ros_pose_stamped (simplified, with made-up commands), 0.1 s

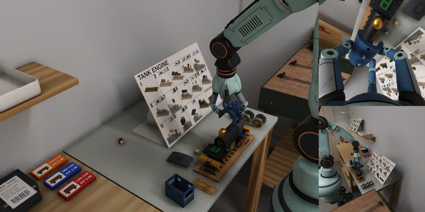R 224 -204 183, -6 -19 -98, 92 -39 2, 51, tips 0 -55 149, 18 13 146, -19 13 146. Base. Camera 191 708 744, 24 -82 -52, -96 -26 -3
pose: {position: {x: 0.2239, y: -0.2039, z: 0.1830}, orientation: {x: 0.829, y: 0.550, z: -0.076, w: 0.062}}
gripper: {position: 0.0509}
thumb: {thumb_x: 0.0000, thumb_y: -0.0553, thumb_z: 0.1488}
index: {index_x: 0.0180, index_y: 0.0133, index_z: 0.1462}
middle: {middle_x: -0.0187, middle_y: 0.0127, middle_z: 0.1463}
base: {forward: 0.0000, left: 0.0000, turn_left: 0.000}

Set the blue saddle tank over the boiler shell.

pose: {position: {x: 0.2238, y: -0.2039, z: 0.1630}, orientation: {x: 0.830, y: 0.549, z: -0.080, w: 0.062}}
gripper: {position: 0.0362}
thumb: {thumb_x: 0.0000, thumb_y: -0.0412, thumb_z: 0.1481}
index: {index_x: 0.0163, index_y: 0.0050, index_z: 0.1441}
middle: {middle_x: -0.0190, middle_y: 0.0064, middle_z: 0.1450}
base: {forward: 0.0001, left: -0.0001, turn_left: 0.000}
